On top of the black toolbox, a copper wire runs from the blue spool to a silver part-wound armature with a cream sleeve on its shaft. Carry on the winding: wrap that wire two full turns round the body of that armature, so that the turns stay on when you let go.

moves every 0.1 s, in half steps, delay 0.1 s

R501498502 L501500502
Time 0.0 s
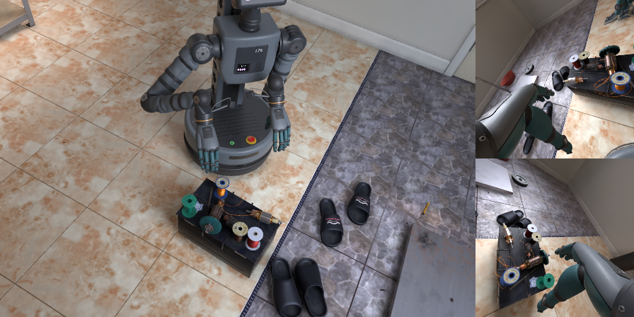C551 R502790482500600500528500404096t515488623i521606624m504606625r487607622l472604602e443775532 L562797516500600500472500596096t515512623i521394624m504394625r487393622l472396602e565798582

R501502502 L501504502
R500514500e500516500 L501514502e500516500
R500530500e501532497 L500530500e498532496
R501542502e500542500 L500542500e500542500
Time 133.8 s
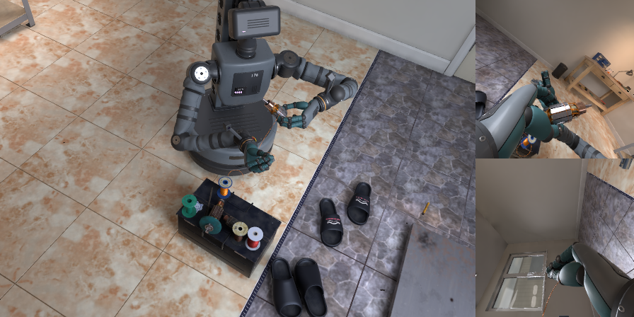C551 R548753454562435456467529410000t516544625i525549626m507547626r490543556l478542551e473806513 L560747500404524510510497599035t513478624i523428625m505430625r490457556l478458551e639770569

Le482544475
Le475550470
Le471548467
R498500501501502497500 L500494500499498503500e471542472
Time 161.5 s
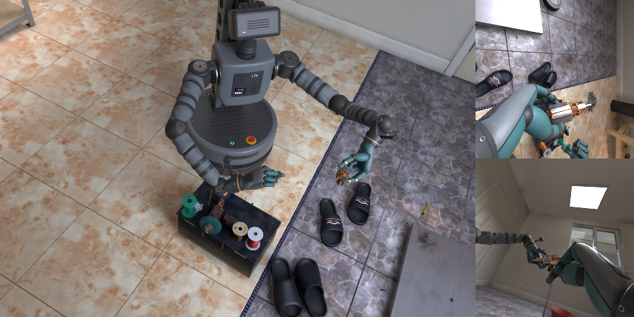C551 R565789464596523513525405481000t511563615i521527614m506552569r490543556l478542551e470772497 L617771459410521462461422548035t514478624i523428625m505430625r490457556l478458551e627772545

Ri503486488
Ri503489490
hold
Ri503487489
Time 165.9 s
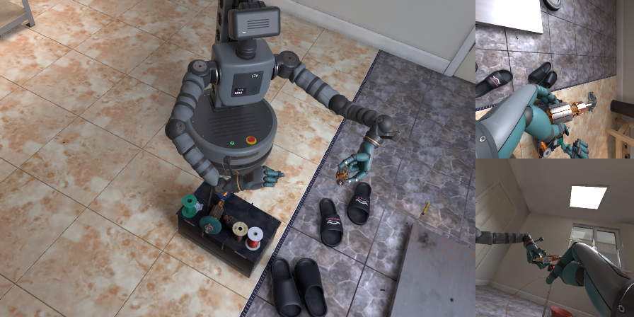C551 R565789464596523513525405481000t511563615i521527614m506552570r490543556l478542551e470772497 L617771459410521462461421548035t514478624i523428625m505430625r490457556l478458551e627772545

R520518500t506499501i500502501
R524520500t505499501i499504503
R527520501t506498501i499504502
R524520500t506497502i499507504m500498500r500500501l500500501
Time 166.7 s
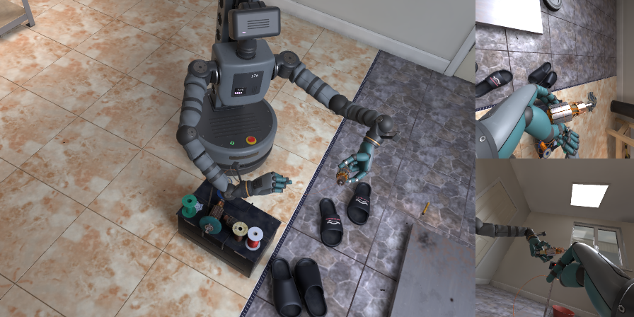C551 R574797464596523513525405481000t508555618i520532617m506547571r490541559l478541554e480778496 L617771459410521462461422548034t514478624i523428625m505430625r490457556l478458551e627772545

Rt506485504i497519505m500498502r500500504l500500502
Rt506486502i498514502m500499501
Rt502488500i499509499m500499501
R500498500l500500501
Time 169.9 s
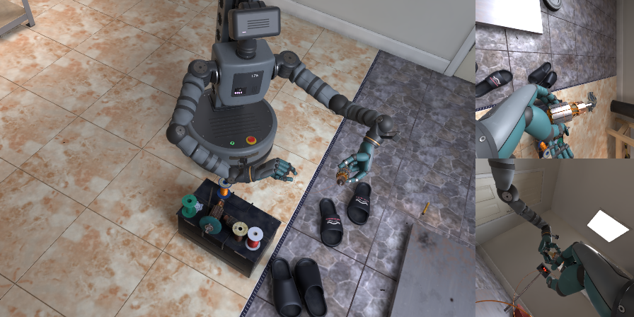C551 R578797471593528475534409523005t515533624i516561625m506543574r490540565l479539559e470779498 L617771459410521462461422548034t514478624i523428625m505430625r490457556l478458551e627772545

R500500500t500500501i499500500m500500501r500500501l500499501
Rt501507498i501494498m500500497r500500498l500500498
R501500502t500502500i500499500m500501500r499500500l501500500
Rt500501500m500500501r500500501
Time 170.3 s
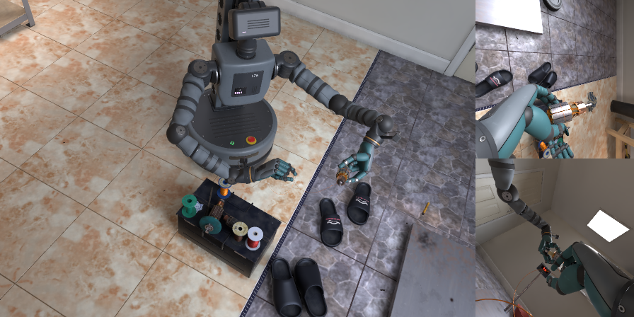C551 R578797471593528475534409523002t516534624i516559624m506543573r490540566l478539559e471779498 L617771459410521462461422548034t514478624i523428625m505430625r490457556l478458551e627772545

R498498501499500498500t499501501i499500501r500500501l500500501
R498498501t499503500i500497500
Rt499504500i500496500
Rt500504500i500496500
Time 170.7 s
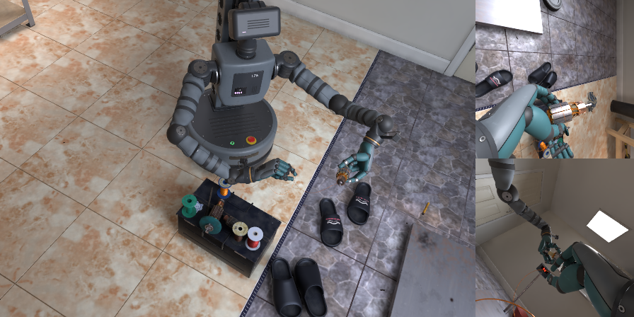C551 R578797471593527475533409523000t515537624i516557625m506543574r490540566l478539560e471779498 L617771459410521462461422548034t514478624i523428625m505430625r490457556l478458551e627772545

Rt500503500i500496500
Rt500504500i500496500
Ri501496500
Rt500505500i501495499
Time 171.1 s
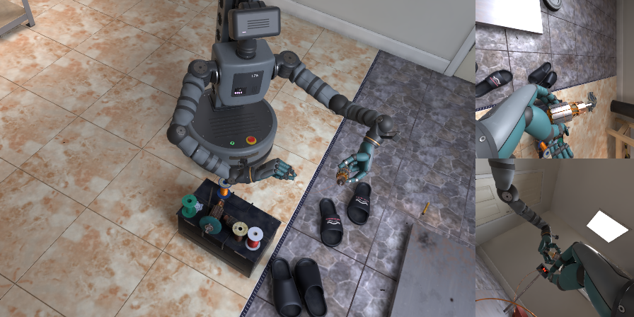C551 R578797471593527475533409523000t515541624i516554626m506543574r490540566l478539560e471779498 L617771459410521462461422548034t514478624i523428625m505430625r490457556l478458551e627772545

Rt500505500i501494499
hold
Rt501503499
Rt501509496i501492497m500500498r500500498l501500499
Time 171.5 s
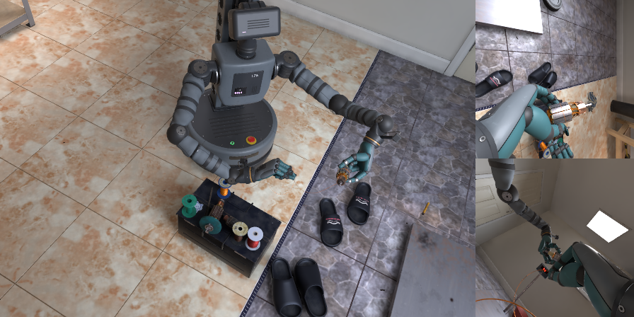C551 R578797471593528475533409523000t514542626i517552626m506543574r490540566l478539560e471779498 L617771459410521462461422548034t514478624i523428625m505430625r490457556l478458551e627772545

Rt502514495i502488496m500500497r500500497l501500497
Rm500500497r500500497
Rt502515496i502489496m500500497r500500497l501500497
Rm500500497r500500497
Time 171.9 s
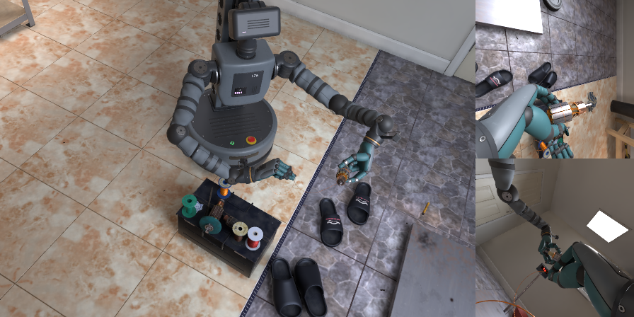C551 R578797471593527475533409523000t514541625i517550625m506544571r490540563l479539557e471779498 L617771459410521462461422548034t514478624i523428625m505430625r490457556l478458551e627772545

Rm500500497r500500497l500500498
Rm500500497r500500497l500500498
R498498501m500500497l500500498
R494494496503498501500i501489496m500500497r500501497l500501498
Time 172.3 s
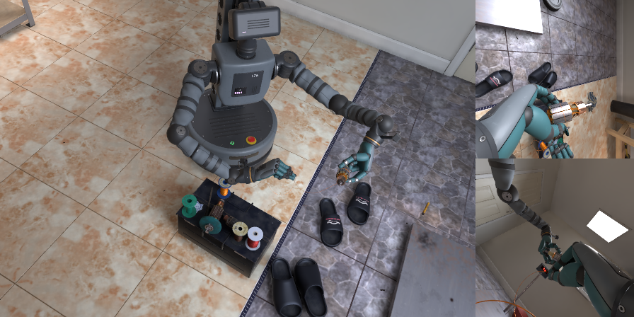C551 R578797471593528475533409523000t514542626i518550625m506544568r490540560l479539554e471779498 L617771459410521462461422548034t514478624i523428625m505430625r490457556l478458551e627772545

R487490491507496501500m500500497l500501498
R479486488511494499500t502513496
R473482484513492500500m500501498r499501499l500501499
R470480483515492499500l500501499
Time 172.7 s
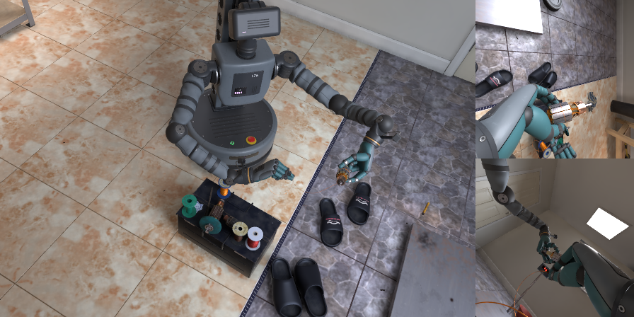C551 R576796469593529479533408520000t513542626i517550625m506544564r490541557l479540552e470777498 L617771459410521462461422548034t514478624i523428625m505430625r490457556l478458551e627772545

R469480486517492499500m500501499r500501499
R470482488518490500500r500502499l500501499
R469482490518490500500i502490496
R470482492520490500500e496478497
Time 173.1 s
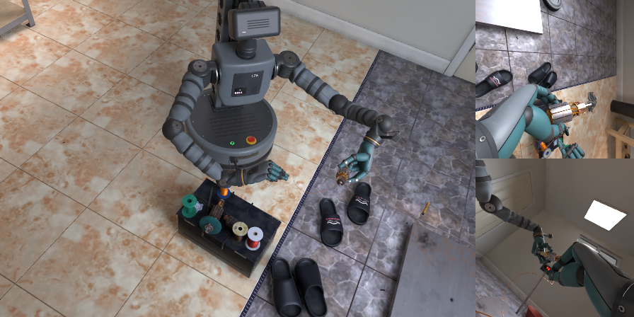C551 R569792466594531490532406510000t513541626i517550625m506545563r490542556l478542551e467772498 L617771459410521462461422548034t514478624i523428625m505430625r490457556l478458551e627772545

R471488494520490500500t502502499i500501500m500500501r500500501l501499501
R479492497515492499500m500499505r500498505l501498504
R487500500510494502500m500499507r500498506l501498506
R494500501504496500500m500499507r500498506l500499506
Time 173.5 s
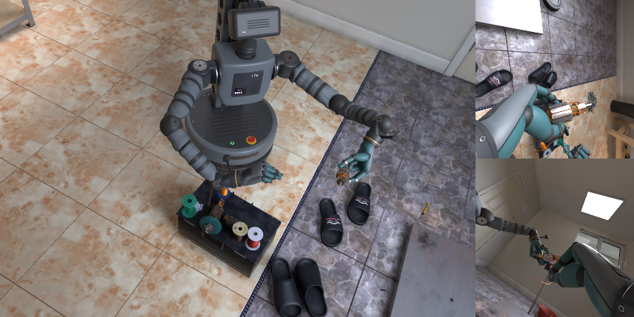C551 R563789465595532501532405499000t513539626i517550625m506544565r490542558l479541552e465768498 L617771459410521462461422548034t514478624i523428625m505430625r490457556l478458551e627772545

Rm500500505r500499505l500499504
Rt502504499m500500504
Ri500501500r500500502l501500502
hold
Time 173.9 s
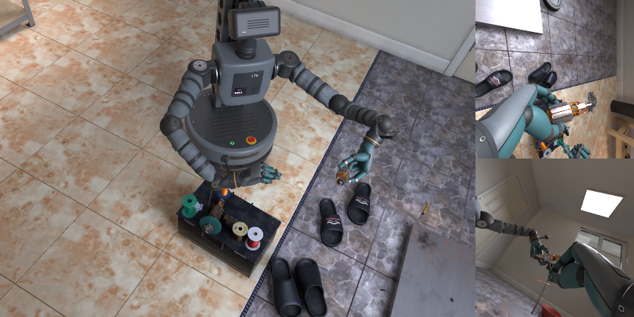C551 R563789465595532503532405498000t513539626i517550625m506544572r490540565l478539558e465768498 L617771459410521462461422548034t514478624i523428625m505430625r490457556l478458551e627772545

Rm500500501r500500501l500500501
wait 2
Ri500502501
Rt502503499
hold
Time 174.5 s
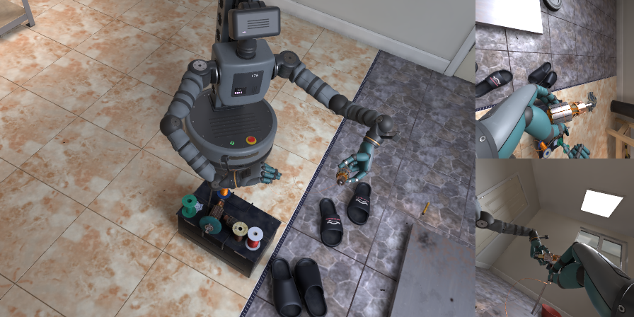C551 R563790465595532503532405498000t513539625i517551625m506544574r490540566l478539560e465768498 L617771459410521462461422548034t514478624i523428625m505430625r490457556l478458551e627772545

Rt501506498i500497499m500500499r500500499l500500499
Rm500500498r500500498l501500498
Rt501506498i500496499m500500497
Rt501505498i500498499r500501498
Rt502505498i501498499m500500499r500501499
Rt502506498i501496498m500500499r500501499l500501499
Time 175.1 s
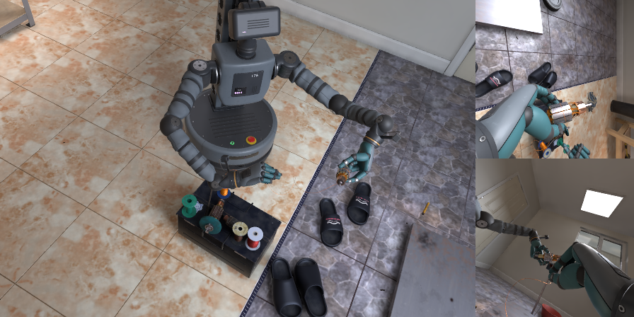C551 R563790465595532503532405498000t513541625i517551626m506544571r490540564l479539558e465768498 L617771459410521462461422548034t514478624i523428625m505430625r490457556l478458551e627772545

Rm500500498r500500498l500501498
R502500499503502501500
R504502498503504501500i501496499m500500498r500500498
R506502495505508502500l500500499
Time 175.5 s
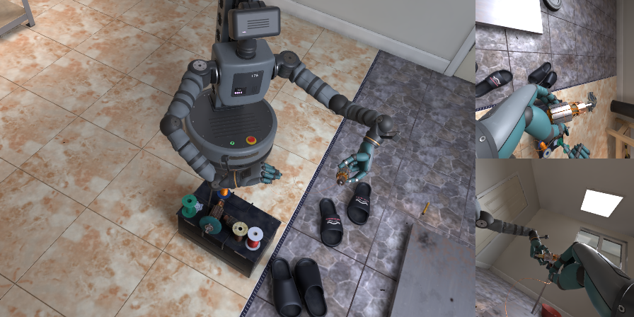C551 R563790465595532503532405497000t514541624i517552625m506544570r490541562l479540556e465768498 L617771459410521462461422548034t514478624i523428625m505430625r490457556l478458551e627772545

R507504492510512502500t501505498e494520505
R509506491510514502500e492526506
R509510487512516503500i500496499e491526509
R509510487516518506500t501504499e489530510
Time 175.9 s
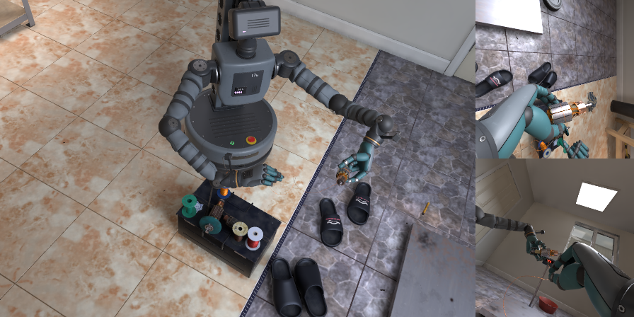C551 R565791462594534496534407487000t514541624i518552626m506544568r490541561l479540555e463773499 L617771459410521462461422548034t514478624i523428625m505430625r490457556l478458551e627772545

R507510486518518509500e489528510
R503514488520520510500e485530514
R497516488521520512500e482532518
R491518491522518514500e480528518
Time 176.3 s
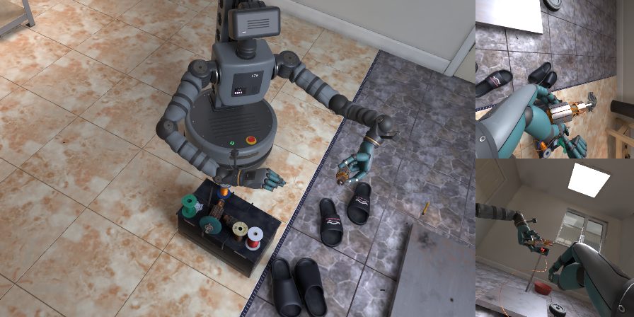C551 R566794459591541489536412471000t513541624i517552626m506544568r490541561l479540555e460777501 L617771459410521462461422548034t514478624i523428625m505430625r490457556l478458551e627772545

R486518493521518517500e479530521
R477520498523516520500e476530525
R469520504524514522500i501497498
R462522509523514525500i501497499
